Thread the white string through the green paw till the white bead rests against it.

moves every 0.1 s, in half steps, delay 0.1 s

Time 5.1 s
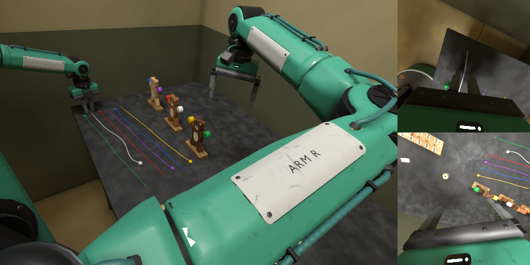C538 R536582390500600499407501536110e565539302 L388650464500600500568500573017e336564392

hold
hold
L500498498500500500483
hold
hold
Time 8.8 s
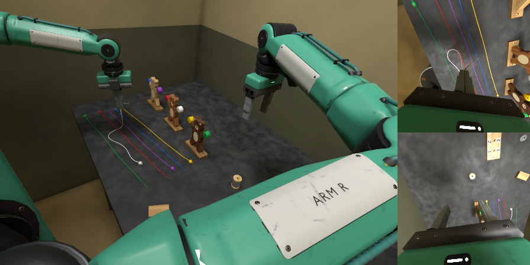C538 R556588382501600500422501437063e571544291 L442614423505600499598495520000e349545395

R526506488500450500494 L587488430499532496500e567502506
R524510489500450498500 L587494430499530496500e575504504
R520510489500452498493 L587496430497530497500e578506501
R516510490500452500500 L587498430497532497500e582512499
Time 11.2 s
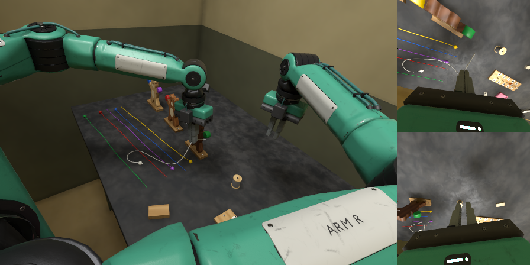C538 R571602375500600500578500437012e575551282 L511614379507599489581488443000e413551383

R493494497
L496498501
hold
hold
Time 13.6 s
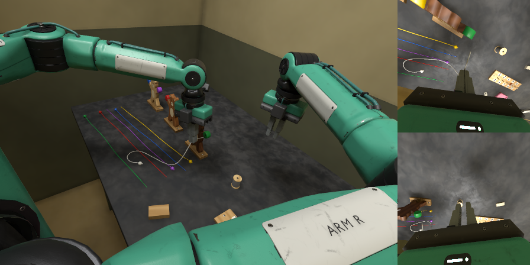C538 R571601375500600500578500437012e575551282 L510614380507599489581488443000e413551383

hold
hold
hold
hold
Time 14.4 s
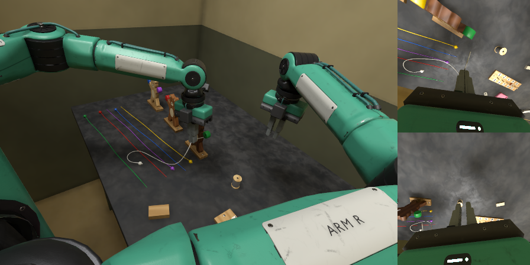C538 R571601375500600500578500437012e575551282 L510614380507599489581488443000e413551383

hold
hold
hold
hold
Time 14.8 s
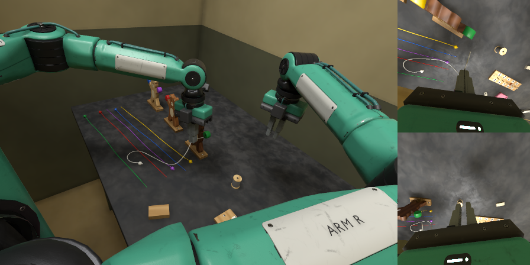C538 R571601375500600500578500437012e575551282 L510614380507599489581488443000e413551383

hold
hold
L499500504498496500500
L503504512498492500500
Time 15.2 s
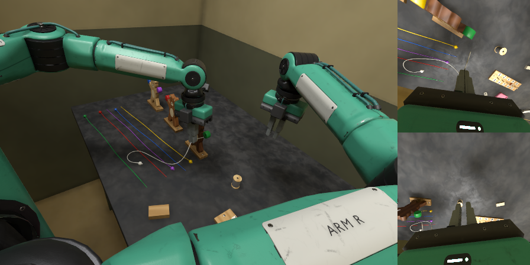C538 R571601375500600500578500437012e575551282 L510614380507599489581488443000e413551383

L505504515498490502500
L507504513498490502500
L506504511498490500500
L506504511498492500500
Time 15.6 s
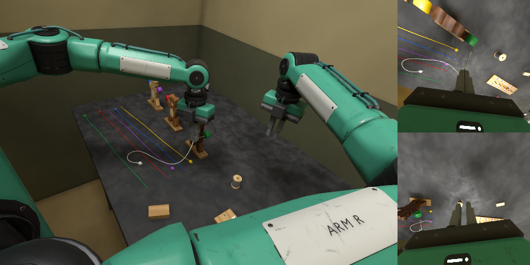C538 R571601375500600500578500437012e575551282 L512616383506599488585488449000e415552382

L504500507
hold
L498498498
L498498498
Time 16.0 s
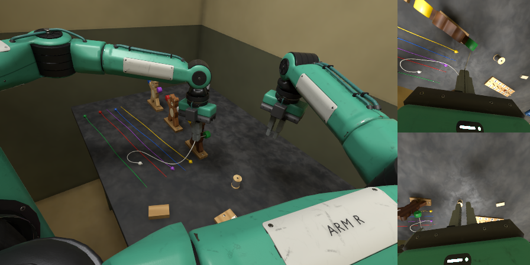C538 R571601375500600500578500437012e575551282 L513616384506599487587488451000e416554381

hold
hold
hold
hold
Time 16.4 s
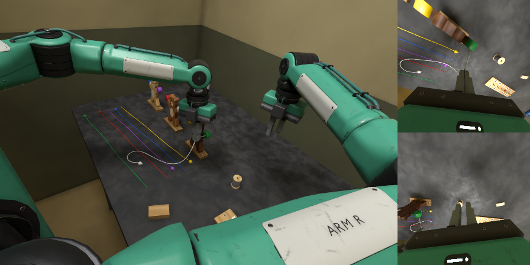C538 R571601375500600500578500437012e575551282 L513616384506599487587488451000e416554381

hold
hold
hold
hold
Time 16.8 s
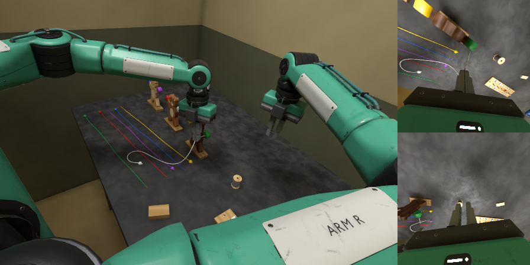C538 R571601375500600500578500437012e575551282 L513616384506599487587488451000e416554381

hold
hold
hold
hold
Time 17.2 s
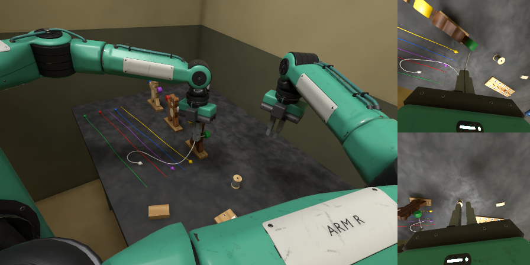C538 R571601375500600500578500437012e575551282 L513616384506599487587488451000e416554381

hold
hold
hold
hold
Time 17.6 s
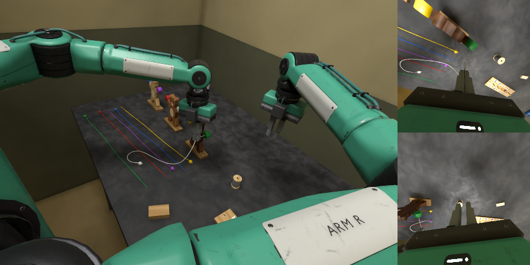C538 R571601375500600500578500437012e575551282 L513616384506599487587488451000e416554381

hold
hold
hold
hold
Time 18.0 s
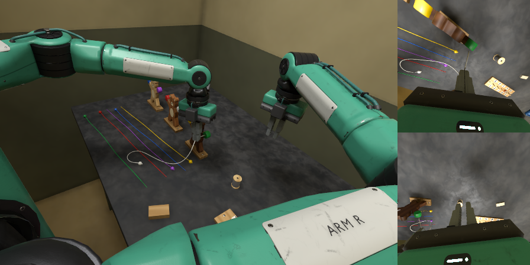C538 R571601375500600500578500437012e575551282 L513616384506599487587488451000e416554381

hold
hold
hold
hold
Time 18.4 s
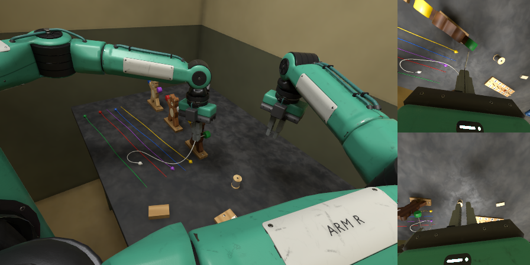C538 R571601375500600500578500437012e575551282 L513616384506599487587488451000e416554381

hold
hold
hold
hold
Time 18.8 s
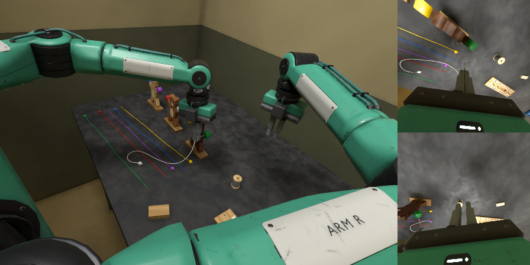C538 R571601375500600500578500437012e575551282 L513616384506599487587488451000e416554381

hold
hold
hold
hold
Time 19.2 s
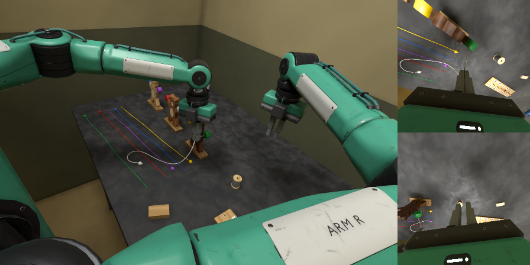C538 R571601375500600500578500437012e575551282 L513616384506599487587488451000e416554381

hold
hold
hold
hold
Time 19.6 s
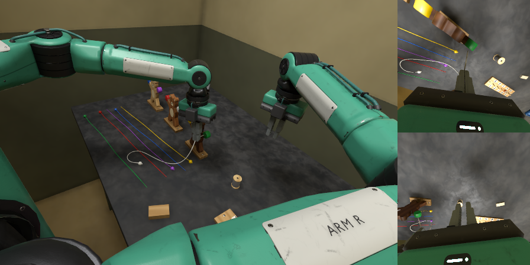C538 R571601375500600500578500437012e575551282 L513616384506599487587488451000e416554381

hold
hold
hold
hold
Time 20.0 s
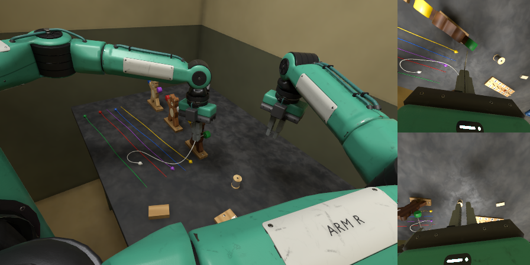C538 R571601375500600500578500437012e575551282 L513616384506599487587488451000e416554381

hold
hold
hold
hold
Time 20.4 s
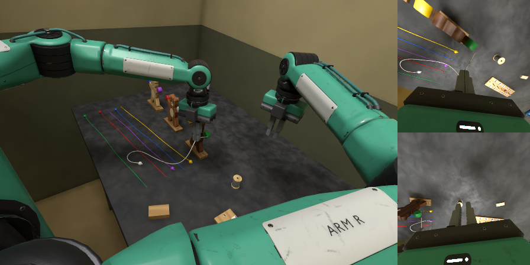C538 R571601375500600500578500437012e575551282 L513616384506599487587488451000e416554381

hold
hold
hold
hold
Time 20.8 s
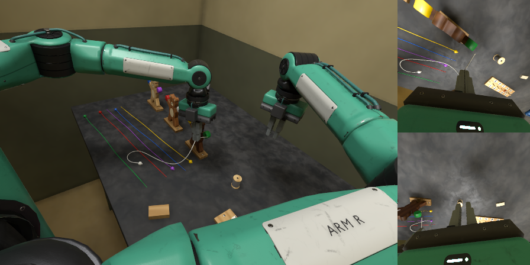C538 R571601375500600500578500437012e575551282 L513616384506599487587488451000e416554381

hold
hold
hold
hold
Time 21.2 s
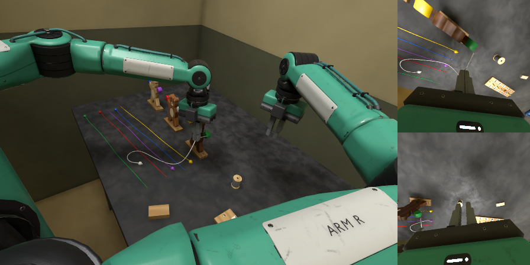C538 R571601375500600500578500437012e575551282 L513616384506599487587488451000e416554381

hold
hold
hold
hold
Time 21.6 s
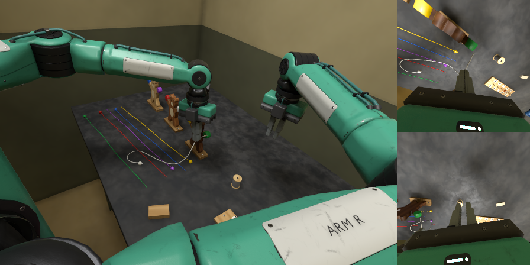C538 R571601375500600500578500437012e575551282 L513616384506599487587488451000e416554381

hold
hold
hold
hold
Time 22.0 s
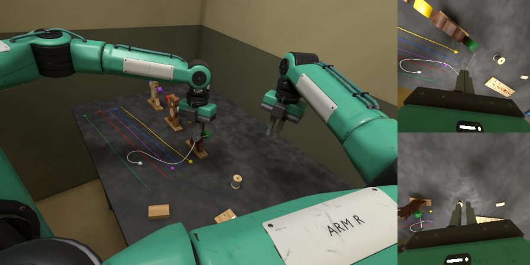C538 R571601375500600500578500437012e575551282 L513616384506599487587488451000e416554381

hold
hold
hold
hold
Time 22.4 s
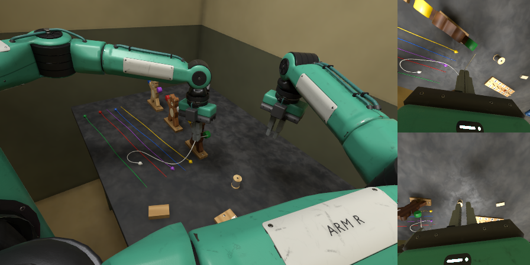C538 R571601375500600500578500437012e575551282 L513616384506599487587488451000e416554381

hold
hold
hold
hold
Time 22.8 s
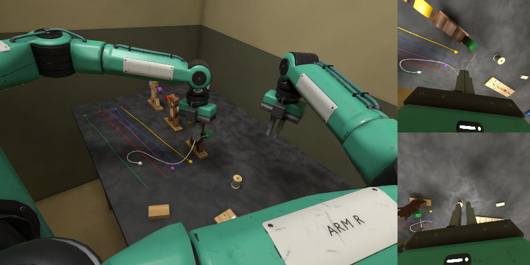C538 R571601375500600500578500437012e575551282 L513616384506599487587488451000e416554381

hold
hold
hold
hold
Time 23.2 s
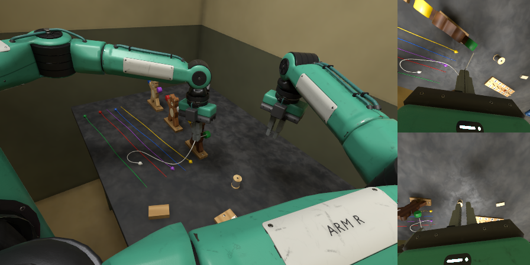C538 R571601375500600500578500437012e575551282 L513616384506599487587488451000e416554381

hold
hold
hold
hold
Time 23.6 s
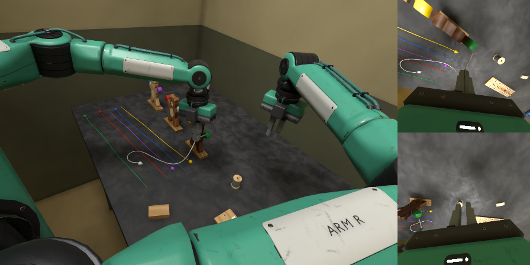C538 R571601375500600500578500437012e575551282 L513616384506599487587488451000e416554381

hold
hold
hold
hold
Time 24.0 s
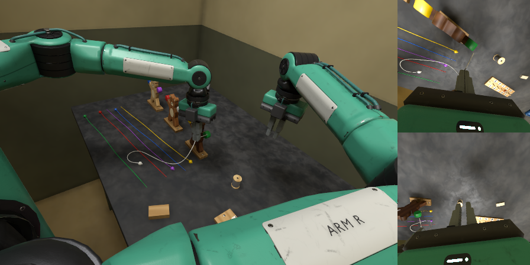C538 R571601375500600500578500437012e575551282 L513616384506599487587488451000e416554381

hold
hold
hold
hold
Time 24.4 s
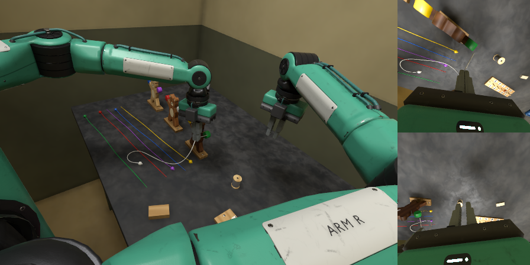C538 R571601375500600500578500437012e575551282 L513616384506599487587488451000e416554381

hold
hold
hold
hold
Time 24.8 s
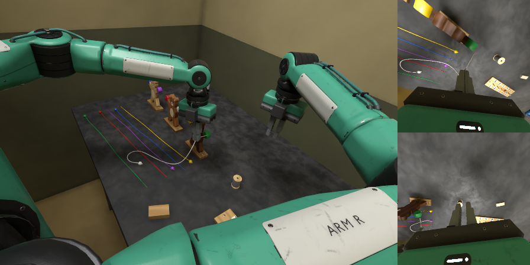C538 R571601375500600500578500437012e575551282 L513616384506599487587488451000e416554381

hold
hold
hold
hold
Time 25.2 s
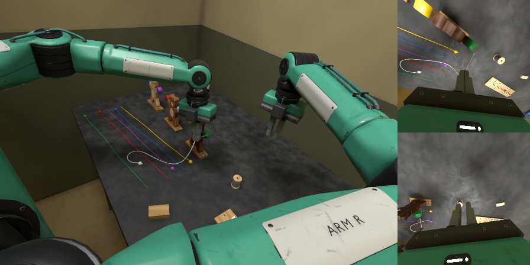C538 R571601375500600500578500437012e575551282 L513616384506599487587488451000e416554381

hold
hold
hold
hold
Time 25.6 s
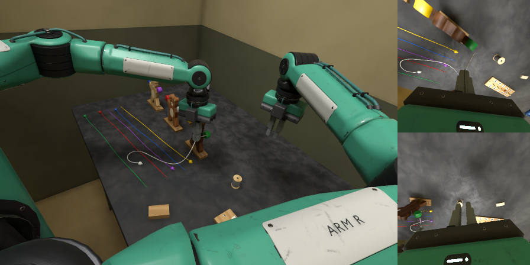C538 R571601375500600500578500437012e575551282 L513616384506599487587488451000e416554381

hold
hold
hold
hold
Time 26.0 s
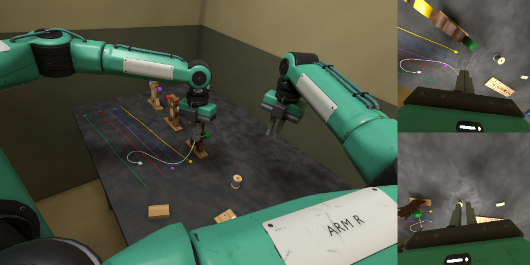C538 R571601375500600500578500437012e575551282 L513616384506599487587488451000e416554381

hold
hold
hold
hold
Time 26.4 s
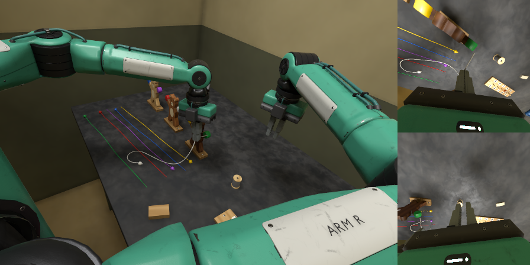C538 R571601375500600500578500437012e575551282 L513616384506599487587488451000e416554381

hold
hold
hold
hold
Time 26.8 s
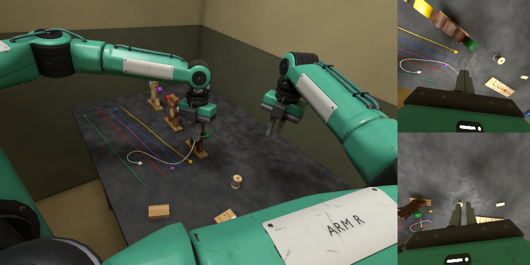C538 R571601375500600500578500437012e575551282 L513616384506599487587488451000e416554381

hold
hold
hold
hold
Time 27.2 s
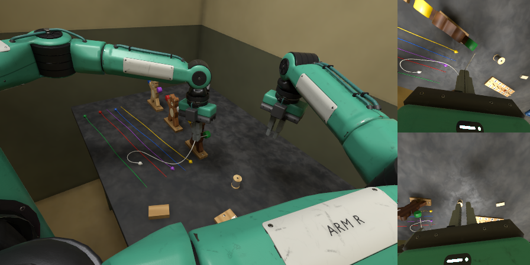C538 R571601375500600500578500437012e575551282 L513616384506599487587488451000e416554381

hold
hold
hold
hold
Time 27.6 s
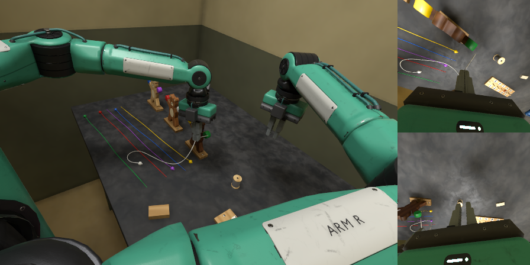C538 R571601375500600500578500437012e575551282 L513616384506599487587488451000e416554381

hold
hold
hold
hold
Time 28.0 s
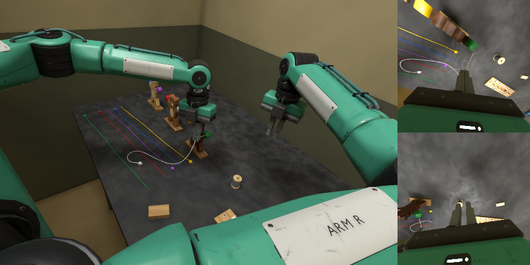C538 R571601375500600500578500437012e575551282 L513616384506599487587488451000e416554381

hold
hold
hold
hold
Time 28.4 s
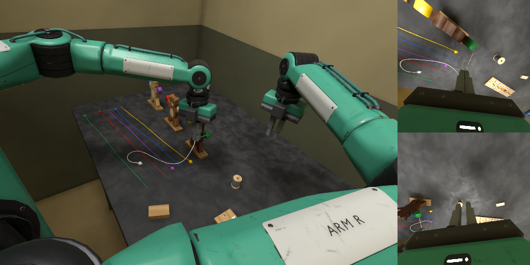C538 R571601375500600500578500437012e575551282 L513616384506599487587488451000e416554381

hold
hold
hold
hold
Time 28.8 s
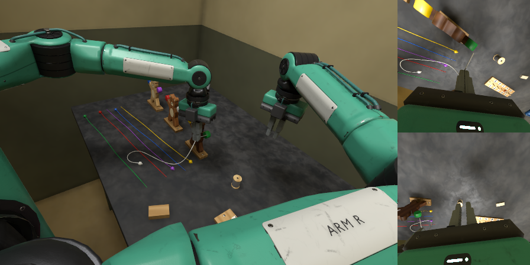C538 R571601375500600500578500437012e575551282 L513616384506599487587488451000e416554381

hold
hold
hold
hold
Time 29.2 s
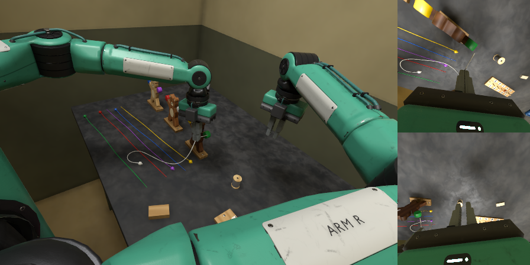C538 R571601375500600500578500437012e575551282 L513616384506599487587488451000e416554381

hold
hold
hold
hold
